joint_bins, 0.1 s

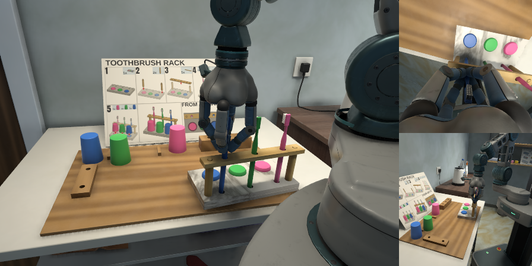R joints 72 -85 -5 140 0 45 169, 348 -105 916, 1 0 -100, -92 -40 -1, 5, tips 0 -9 157, 12 0 157, 0 15 157, -11 0 158. Torso joints 577. Base. Camera 87 300 1147, 58 -71 -40, -77 -64 3

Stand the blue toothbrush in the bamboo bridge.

128 128 128 129 128 127 128 0 128 128 128 128 128 128 128 128 128 128 128 128 128 128 128 128
